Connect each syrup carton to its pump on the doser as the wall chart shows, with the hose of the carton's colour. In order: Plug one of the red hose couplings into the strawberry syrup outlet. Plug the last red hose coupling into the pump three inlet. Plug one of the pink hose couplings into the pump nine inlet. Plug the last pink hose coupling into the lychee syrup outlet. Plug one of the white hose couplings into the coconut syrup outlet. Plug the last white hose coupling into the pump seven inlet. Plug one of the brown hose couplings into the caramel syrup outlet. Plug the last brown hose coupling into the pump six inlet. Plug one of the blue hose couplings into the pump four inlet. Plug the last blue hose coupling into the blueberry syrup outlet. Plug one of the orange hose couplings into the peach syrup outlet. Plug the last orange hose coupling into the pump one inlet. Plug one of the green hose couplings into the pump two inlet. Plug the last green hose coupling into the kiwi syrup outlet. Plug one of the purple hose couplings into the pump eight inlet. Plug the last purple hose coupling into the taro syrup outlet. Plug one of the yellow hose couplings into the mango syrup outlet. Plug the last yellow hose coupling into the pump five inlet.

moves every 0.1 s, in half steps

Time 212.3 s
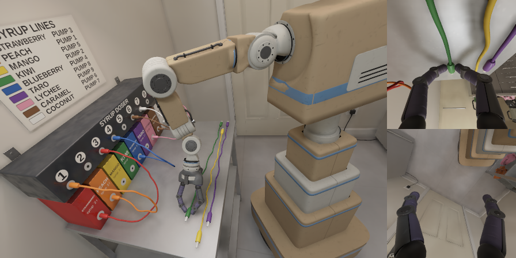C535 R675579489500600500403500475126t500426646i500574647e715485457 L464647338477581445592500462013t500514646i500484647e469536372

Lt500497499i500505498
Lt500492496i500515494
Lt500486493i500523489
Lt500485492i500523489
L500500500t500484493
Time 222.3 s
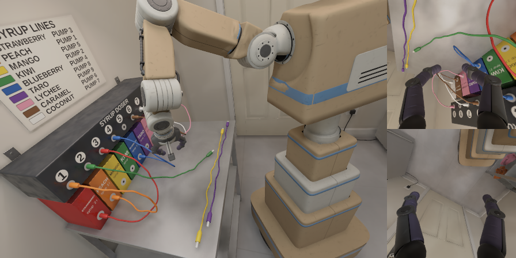C535 R675579489500600500403500475126t500426646i500574647e715485457 L458604373485588545404497473042t500529646i500471646e478500375

L551544560508538496500
L550546558508536496500
L547548553506536496500
L546548550506538496500
L545546546506538496500
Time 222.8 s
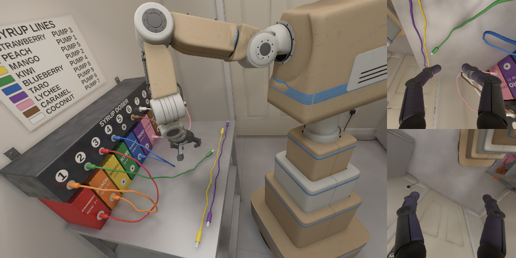C535 R675579489500600500403500475126t500426646i500574647e715485457 L471617389504585552400501507042t500529646i500471646e474508377

L545546541505538498500
L541544534503536499500
L537542532503536499500
L531534526503536497500
L528528523504538499500
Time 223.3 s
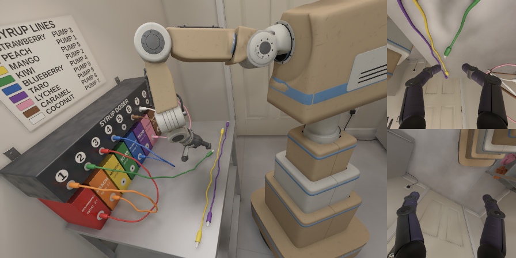C535 R675579489500600500403500475126t500426646i500574647e715485456 L482629399524583551408502540042t500529646i500471646e471517377

L523524519504538499500
L518520515504534499500
L511518512503530499500
L509516512502524501500
L507514511502516501500
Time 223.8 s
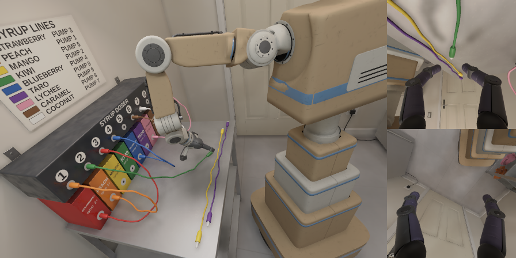C535 R675579489500600500403500475126t500426646i500574647e715485456 L486635403539581544424501565042t500529646i500471646e469522378

L504512508500508500500
L502508505
L502502501
L502498501
hold
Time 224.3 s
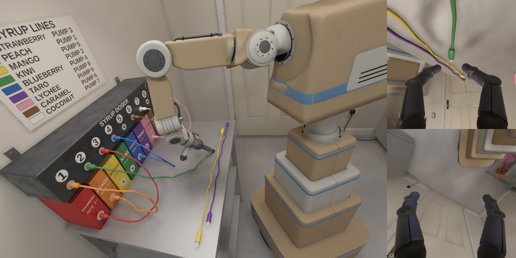C535 R675579489500600500403500475126t500426646i500574647e715485456 L486638404540581543427501568042t500529646i500471646e469524378

hold
hold
L503510499501502503500t500496500i500505500
L503522499501504503500
L503526499t500496500
L503524499500502500500t500496500i500505500
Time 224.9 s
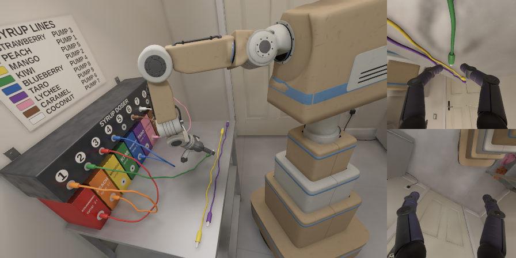C535 R675579489500600500403500475126t500426646i500574647e715485456 L486642404540581543428500569034t500525646i500475646e468528376

L503520499t500496500
L503516499499502502500t500496500i500505500
L503510499t500496500i500505500
L503506499t500496500
L503504499t500496500i500505500
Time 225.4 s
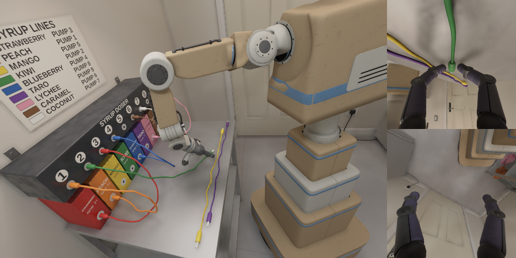C535 R675579489500600500403500475126t500426646i500574647e715485456 L486646404541581542429500570022t500520646i500481646e468532375

L503504499t500496500i500505500
L501502498t500496500
Lt500496500i500504500
Lt500496500i500505500
Lt500500501i500501500
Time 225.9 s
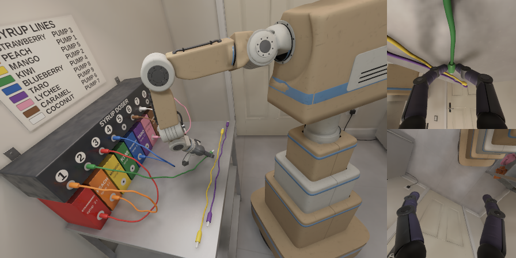C535 R675579489500600500403500475126t500426646i500574647e715485457 L486647404541581542429499570013t500515646i500485647e468532375

Lt500495497i500509496
L503500499t500489495i500518492
L503496499t500484493i500523489
L503490499
L501486498t500487495i500518492
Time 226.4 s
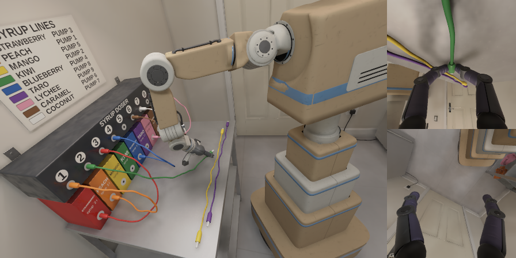C535 R675579489500600500403500475126t500426646i500574647e715485457 L486646405541581542429500570009t500513645i500488646e468532375

L501484498t500493497i500511495
L503484499t500495498i500509497
L503488499t500494498
hold
hold
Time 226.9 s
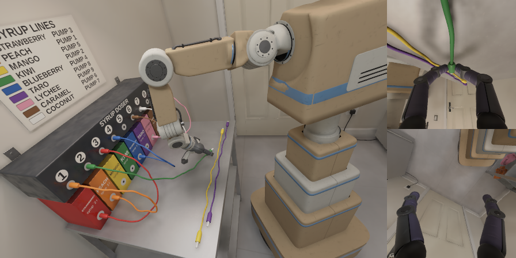C535 R675579489500600500403500475126t500426646i500574647e715485456 L486644404540581542429500570011t500514646i500487646e468529376

hold
L504486499500498500500t500490496i500516493
L507474498496494501500t500486494i500520490
L507466498490488503500i500521490
L507464498483482505500
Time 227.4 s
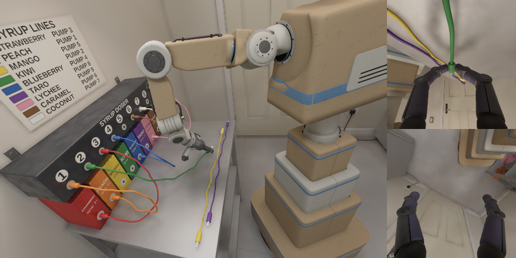C535 R675579489500600500403500475126t500426646i500574647e715485456 L487639404537584540424502565009t500513646i500488646e469524378

L505464493479478505500
L501466485476476507500t500484493i500523489
L493468476475474506500t500485493i500522490e513450530
L488468468475472504500t500483491i500525487
L479464457477468505500t500484493i500523489
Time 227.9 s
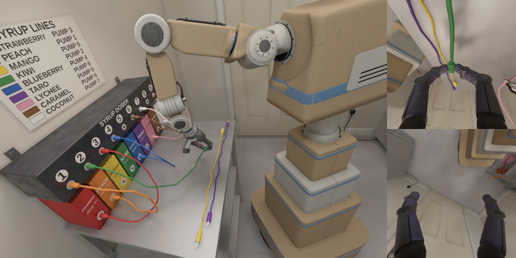C535 R675579489500600500403500475126t500426646i500574647e715485457 L485631398524593528410510543009t500513645i500488646e472511384

L472460446482468504500t500486494i500522490
L467460437485468505500i500521490
L464462432487466506500t500485493i500523489
L463464432489464507500i500522489
L462466434493464508500t500486494i500521490
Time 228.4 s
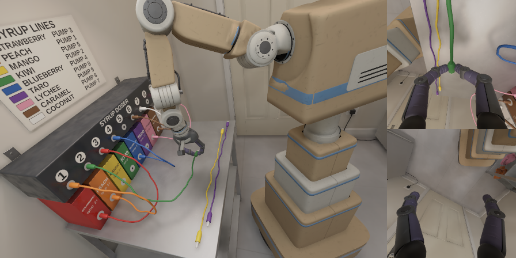C535 R675579489500600500403500475126t500426646i500574647e715485457 L475621382512597521401509512009t500513645i500488646e476501384

L464472439496464511500
L471478445498464512500
L475486455499464515500
L479490463500464517500
L484496473502466518500
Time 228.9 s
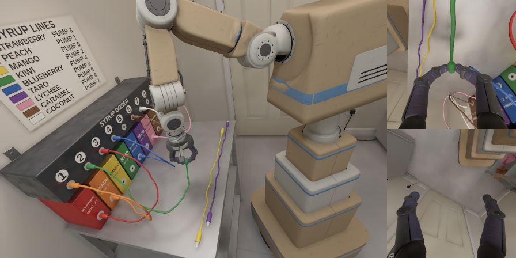C535 R675579489500600500403500475126t500426646i500574647e715485457 L467618369492597521402497479009t500513645i500488646e479499378

L488500479502468518500
L488502485502468520500
L491504490501468522500
L491508495500468523500
L488510498500468523500
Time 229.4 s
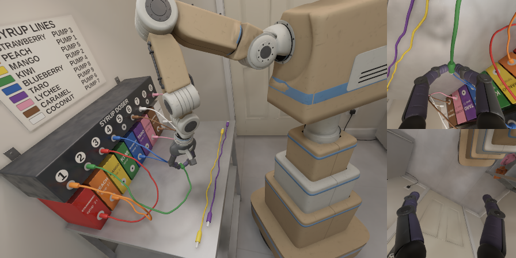C535 R675579489500600500403500475126t500426646i500574647e715485457 L463619367468593517415480451009t500513645i500488646e478501372

L486510504500468523500t500485493i500523489
L483510505500470523500t500486494i500521490
L476510508499468521500t500485493i500523489
L468508512499468521500i500522489
L457504514500468519500i500523489
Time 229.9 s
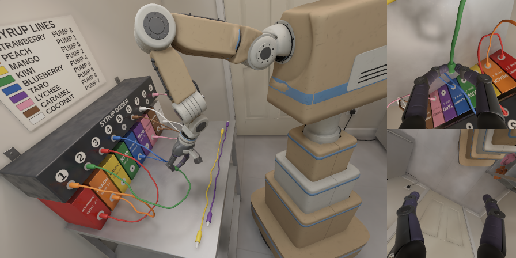C535 R675579489500600500403500475126t500426646i500574647e715485457 L455623369448585504438465430009t500513645i500488646e476508370

L445502519502470518500
L431498520506472513500t500482491i500528485
L420496523509472510500t500479489i500532482
L410496526513472507500t500476487i500535478
L409502529518474502500t500473484i500539474
